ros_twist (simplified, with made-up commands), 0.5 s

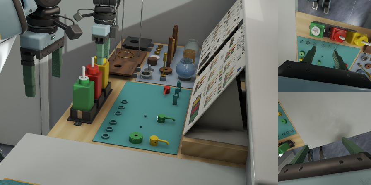R 443 -263 309, 0 -1 -100, 0 -100 1, 110. L 407 192 202, -1 0 -100, -8 100 0, 56. Base. Camera 887 -1062 717, -24 87 -43, 95 30 6

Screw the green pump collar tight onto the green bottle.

right_twist: {linear: {x: 0.000, y: 0.000, z: 0.000}, angular: {x: 0.00, y: 0.00, z: 0.00}}
right_gripper: {position: 0.110}
left_twist: {linear: {x: 0.110, y: -0.087, z: -0.087}, angular: {x: 0.01, y: 0.00, z: 1.78}}
left_gripper: {position: 0.059}
cmd_vel: {linear: {x: 0.000, y: 0.000}, angular: {z: 0.000}}
